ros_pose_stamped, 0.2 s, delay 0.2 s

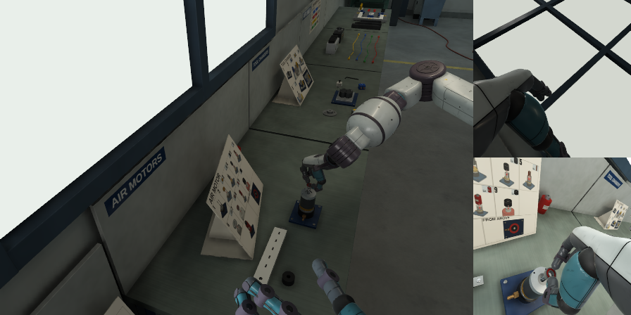R 653 -295 158, 0 0 -100, 70 -72 0, 8, tips 25 37 134, 26 76 136, 8 56 79. L 571 455 600, 79 -59 17, -50 -78 -39, 119, tips 21 14 152, 30 -130 154, 6 -130 154. Base. Camera 525 738 1003, 32 -75 -58, -93 -37 -2
right_pose: {position: {x: 0.6535, y: -0.2948, z: 0.1584}, orientation: {x: 0.926, y: 0.377, z: 0.001, w: 0.001}}
right_gripper: {position: 0.0080}
right_thumb: {thumb_x: 0.0246, thumb_y: 0.0372, thumb_z: 0.1336}
right_index: {index_x: 0.0264, index_y: 0.0755, index_z: 0.1357}
right_middle: {middle_x: 0.0085, middle_y: 0.0558, middle_z: 0.0792}
left_pose: {position: {x: 0.5705, y: 0.4550, z: 0.5999}, orientation: {x: 0.556, y: -0.323, z: 0.760, w: 0.091}}
left_gripper: {position: 0.1190}
left_thumb: {thumb_x: 0.0214, thumb_y: 0.0135, thumb_z: 0.1519}
left_index: {index_x: 0.0299, index_y: -0.1296, index_z: 0.1536}
left_middle: {middle_x: 0.0058, middle_y: -0.1301, middle_z: 0.1545}
base: {forward: 0.0000, left: 0.0000, turn_left: 0.000}

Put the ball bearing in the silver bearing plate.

right_pose: {position: {x: 0.6537, y: -0.2956, z: 0.1524}, orientation: {x: 0.925, y: 0.379, z: 0.007, w: -0.001}}
right_gripper: {position: 0.0000}
right_thumb: {thumb_x: 0.0254, thumb_y: 0.0413, thumb_z: 0.1315}
right_index: {index_x: 0.0274, index_y: 0.0715, index_z: 0.1338}
right_middle: {middle_x: 0.0085, middle_y: 0.0558, middle_z: 0.0790}
left_pose: {position: {x: 0.5700, y: 0.4545, z: 0.6009}, orientation: {x: 0.556, y: -0.323, z: 0.761, w: 0.091}}
base: {forward: -0.0001, left: -0.0002, turn_left: 0.000}
